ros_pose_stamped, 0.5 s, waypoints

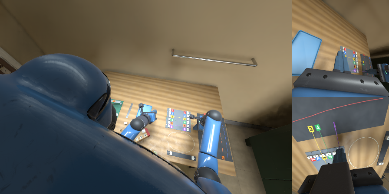R 524 -57 68, -4 8 -100, -87 -49 0, 1. L 394 231 155, 82 4 -57, 37 -80 48, 0. Base. Camera 84 47 869, 42 37 -83, 66 -75 0
right_pose: {position: {x: 0.5244, y: -0.0566, z: 0.0678}, orientation: {x: -0.862, y: 0.505, z: 0.037, w: 0.022}}
right_gripper: {position: 0.0008}
left_pose: {position: {x: 0.3943, y: 0.2312, z: 0.1555}, orientation: {x: 0.837, y: 0.292, z: 0.444, w: 0.130}}
left_gripper: {position: 0.0000}
base: {forward: 0.0000, left: 0.0000, turn_left: 0.000}

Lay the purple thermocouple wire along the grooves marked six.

right_pose: {position: {x: 0.5233, y: -0.0580, z: 0.0271}, orientation: {x: -0.860, y: 0.507, z: 0.049, w: 0.028}}
right_gripper: {position: 0.0041}
base: {forward: 0.0000, left: -0.0001, turn_left: 0.000}
